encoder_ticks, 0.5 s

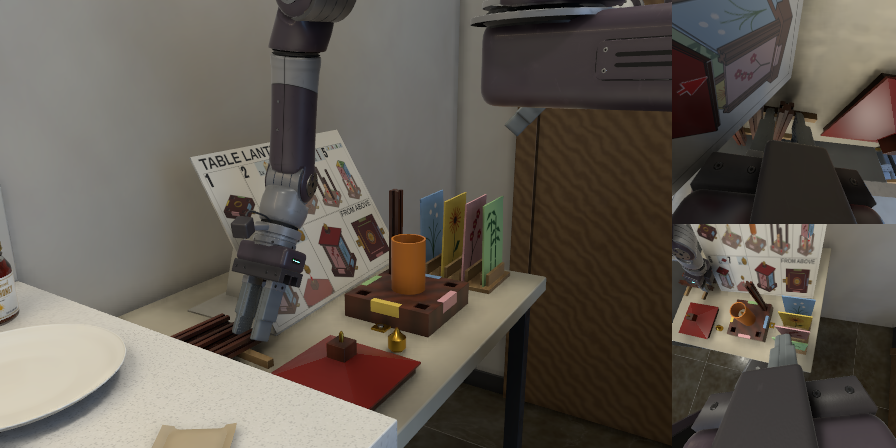R joints 26 20 44 135 -48 -53 -20, 324 -168 288, 54 40 -74, 59 -81 -1, 0. L joints 4 86 9 77 -64 31 -18, 418 314 34, -13 45 -88, -97 -23 2, 27. Torso joints 910. Base. Camera -243 681 387, 75 -60 -26, -63 -78 -3
2340,2271,2553,3579,1502,1446,1817,0,2089,3029,2150,2920,1318,2398,1841,27,910,0,0,2048

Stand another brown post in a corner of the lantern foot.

2339,2272,2553,3579,1502,1446,1818,0,2091,3048,2149,2902,1315,2397,1841,27,910,0,0,2048
